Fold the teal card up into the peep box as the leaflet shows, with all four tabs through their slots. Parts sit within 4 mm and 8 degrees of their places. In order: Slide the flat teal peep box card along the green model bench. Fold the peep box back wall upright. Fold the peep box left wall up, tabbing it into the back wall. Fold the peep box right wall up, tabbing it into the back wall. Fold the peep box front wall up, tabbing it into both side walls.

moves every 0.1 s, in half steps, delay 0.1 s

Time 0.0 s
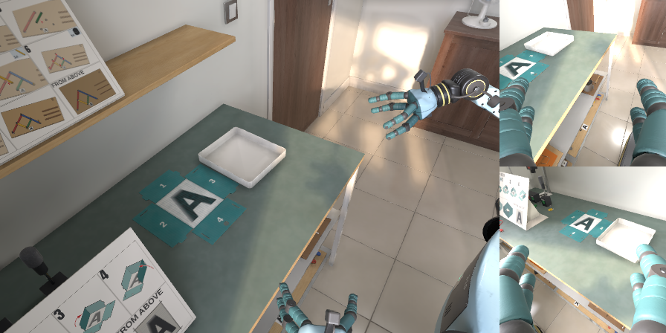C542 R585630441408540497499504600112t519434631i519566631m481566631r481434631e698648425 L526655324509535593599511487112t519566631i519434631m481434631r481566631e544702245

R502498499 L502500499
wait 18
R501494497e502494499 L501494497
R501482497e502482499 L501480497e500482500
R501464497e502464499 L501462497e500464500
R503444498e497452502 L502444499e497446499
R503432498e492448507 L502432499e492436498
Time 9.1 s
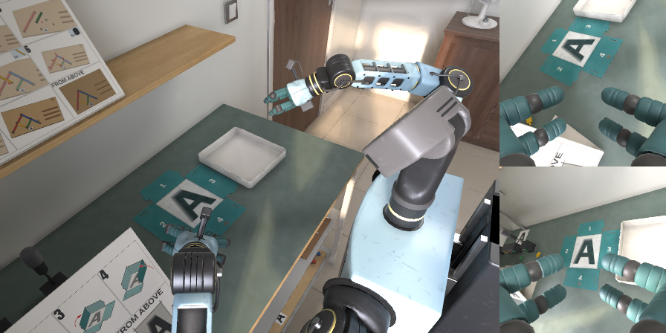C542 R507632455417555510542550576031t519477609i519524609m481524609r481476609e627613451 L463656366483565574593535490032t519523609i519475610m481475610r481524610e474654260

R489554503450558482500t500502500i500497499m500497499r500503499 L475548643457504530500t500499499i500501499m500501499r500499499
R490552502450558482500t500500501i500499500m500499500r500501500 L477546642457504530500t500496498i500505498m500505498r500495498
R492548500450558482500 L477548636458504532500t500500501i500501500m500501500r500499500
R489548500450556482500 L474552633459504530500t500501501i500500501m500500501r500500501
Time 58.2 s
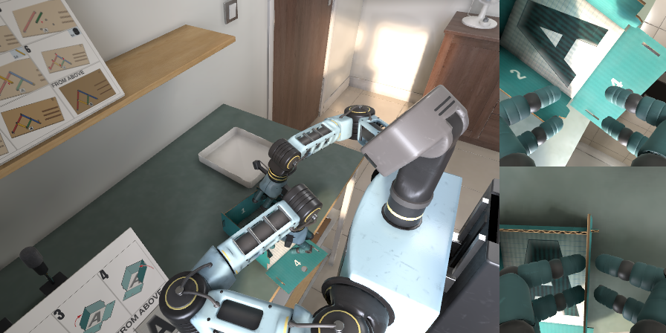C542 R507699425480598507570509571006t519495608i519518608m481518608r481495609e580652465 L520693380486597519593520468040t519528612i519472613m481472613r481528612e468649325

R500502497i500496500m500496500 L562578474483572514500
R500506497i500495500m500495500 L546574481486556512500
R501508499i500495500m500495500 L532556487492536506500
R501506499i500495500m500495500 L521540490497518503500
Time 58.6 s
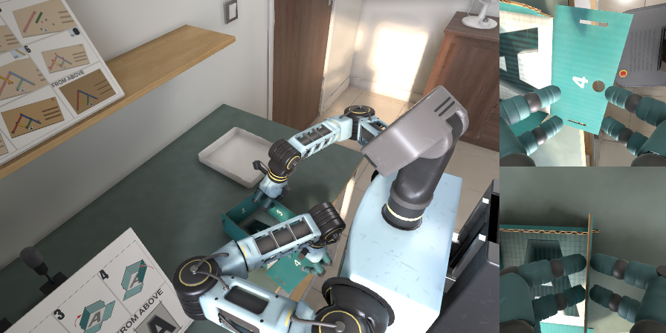C542 R507700425480598507570509571002t519496609i519513609m481513609r481496609e580652465 L530705376484597516572523434040t519528612i519472613m481472613r481528612e472651331

R501504499i500500501m500499500
Rt500502499i500497498m500498498r500504498
Rt500504496i500494495m500494495r500508494
Rt500505496i500492493m500492494r500509493 L501500499
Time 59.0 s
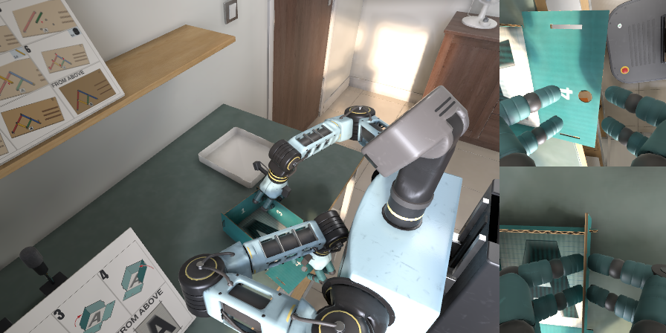C542 R507700425480598507570509571000t519496608i519511609m481511608r481496609e580652465 L532709375484597517568523430040t519528612i519472613m481472613r481528612e472652332

Ri500492494 L501500499
Ri500493495
R501502496i500493496m500493496 L501508499
R500506497 L503524500
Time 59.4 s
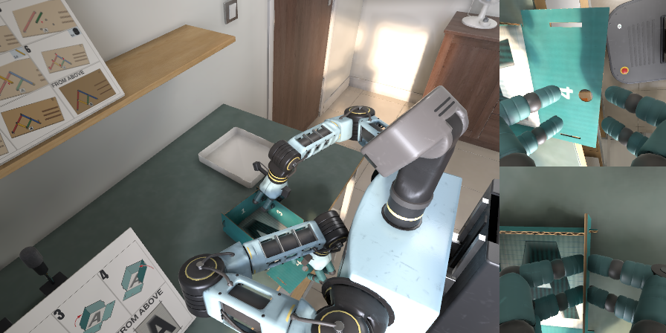C542 R507700425480598507570509571000t519497607i519510607m481510607r481497608e580653465 L532709375484597517568523430040t519528612i519472613m481472613r481528612e472652332

R500508497 L501534501
L501532501
L497524503
L493512507
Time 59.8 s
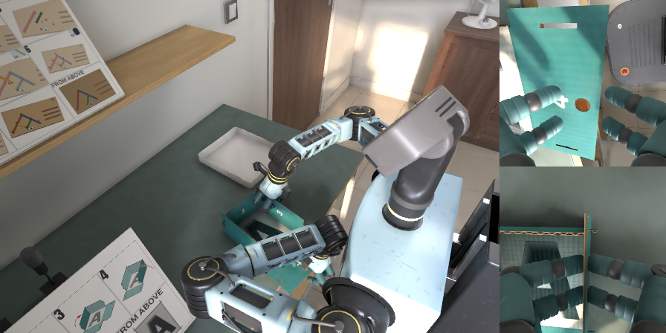C542 R507701425480598507570509571000t519497607i519510607m481510607r481497607e580653465 L532714376484597517568523431040t519528612i519472613m481472613r481528612e473654332

L490498507499500499500
L489480509
L486464512
L479450519
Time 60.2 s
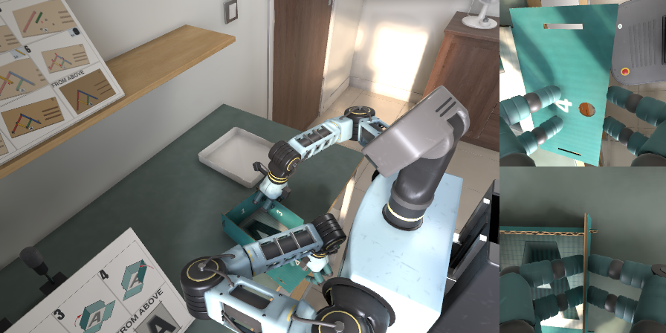C542 R507701425480598507570509571000t519497607i519510607m481510607r481497607e580653465 L530712377485598516568522430041t519529613i519472613m481472613r481529613e472653332

L474444524
L471442530
L467448532
L462456536e493482493
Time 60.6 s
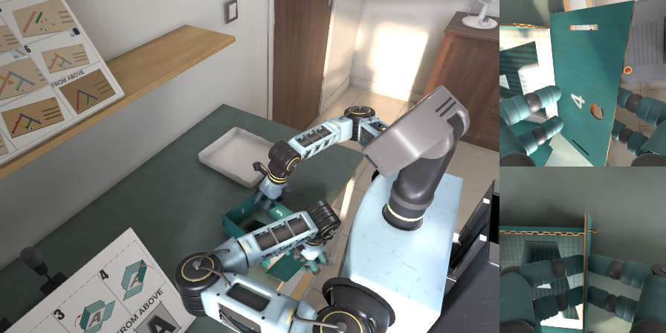C542 R507701425480598507570509571000t519497607i519510607m481510607r481497607e580653465 L526703382485598516568522430040t519529613i519472613m481472613r481529613e471648331

L462466536
L464474535t500499499
L468484530
L472490526
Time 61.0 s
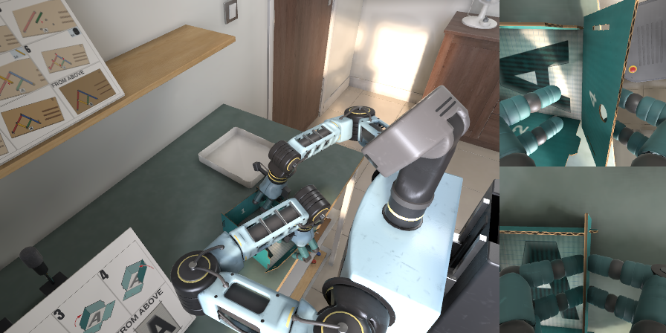C542 R507701425480598507570509571000t519497607i519510607m481510607r481497607e580653465 L520699388485598516568522430040t519528612i519472613m481472613r481528613e470646330

L475496523
L478500520
L482500516
L486500514
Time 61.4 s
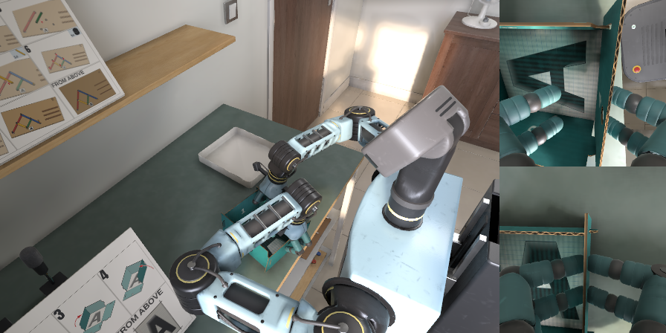C542 R507701425480598507570509571000t519497607i519510607m481510607r481497607e580653465 L516698391485598516568522430039t519528612i519472613m481472613r481528612e470645330

L490500510
hold
hold
Lt500500501
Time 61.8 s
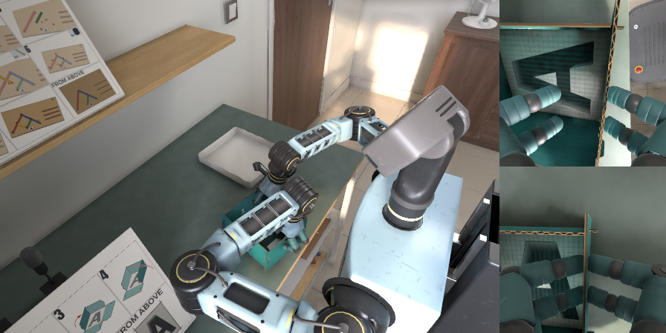C542 R507701425480598507570509571000t519497607i519510607m481510607r481497607e580653465 L515698393485598516568522430040t519528612i519472613m481472613r481528612e470645330

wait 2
R503502497t500503499i500495497m500495498r500506496 L506488491t500508506i500491506m500491506r500509507
R503496497t500501500i500498499m500498499r500502499 L511472486t500520518i500483518m500483518r500520520
R501492499t500499500i500501500m500501500r500499500 L514436483t500536516i500468517m500469517r500536517
R501486499t500497500i500503500m500503500r500497500 L508404483501500499500t500529510i500469511m500470511r500531510
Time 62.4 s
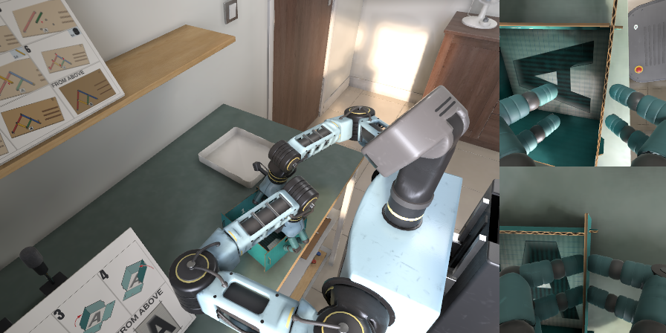C542 R507700425480598507570509571000t519497608i519511608m481510607r481497608e580652465 L516696392485597516568522430066t519543626i519461624m481460624r481541626e470644330

R501476499t500495499i500505499m500505499r500495499 L474392472504502493500t500516502r500519502
R503460497500500503500t500481500i500516503m500516503r500479500 L436402457508504486500
R506434500497498506500t500473509i500528516m500528516r500470509 L399424441512506479500m500496500e451506358
R511410508497498509500t500469520i500532523m500532523r500462523 L377444428515508476500e459520329
